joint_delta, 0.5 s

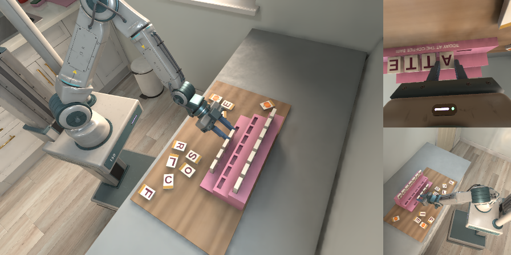R joints -57 40 -42 124 33 -21 12, 613 117 70, 79 -19 -58, 25 97 1, 35. Torso joints 513. Base. Camera 670 -281 718, -26 50 -83, 95 30 -11

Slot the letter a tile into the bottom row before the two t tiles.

R499501500500501499500515 B500500500
